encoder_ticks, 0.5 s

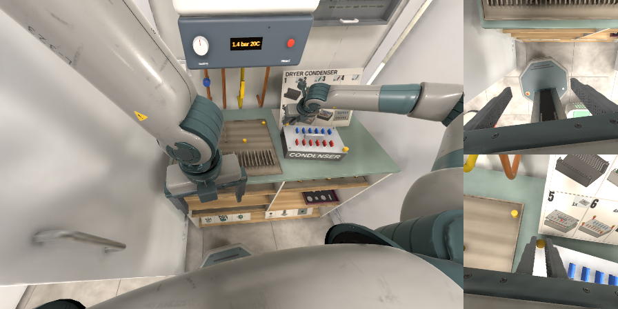R joints 92 66 -109 111 -124 58 -115, 656 -430 105, 50 -7 -87, -14 -99 0, 19. L joints 147 -5 -122 142 -61 29 -68, 280 -2 233, 0 0 -100, 0 -100 0, 128. Torso joints 757. Camera 127 -19 633, 59 -13 -80, -22 -97 0
3095,2795,809,3306,640,2708,743,19,3722,1992,660,3664,1359,2378,1269,128,757

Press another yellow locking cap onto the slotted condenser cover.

3076,2791,806,3298,622,2694,753,0,3721,1992,659,3663,1360,2379,1268,128,756
